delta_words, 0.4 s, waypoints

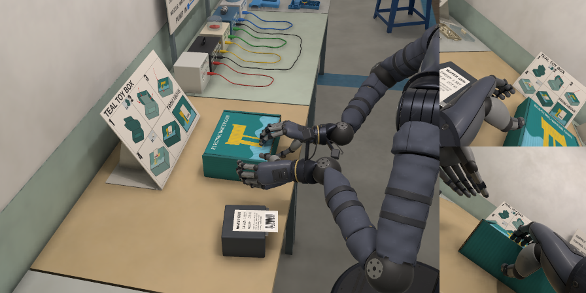R 106 901 1199, -77 63 4, -63 -77 4, 57, tips 15 11 124, 21 83 125, 4 84 125, -13 83 121, -28 85 109. L 41 825 1049, -46 31 83, 87 0 49, 56, tips 15 -11 125, 21 -82 126, 4 -82 125, -13 -83 122, -27 -84 109. Base. Camera 966, -4 59 80, 100 6 0

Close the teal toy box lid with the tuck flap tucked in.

R left 1 down 3 tipright 1 close 16t500500500i500496501m499495501r500500500l500499500 L left 1 open 12t501520499i495476498m502540453r503544452l506548463 B500500500
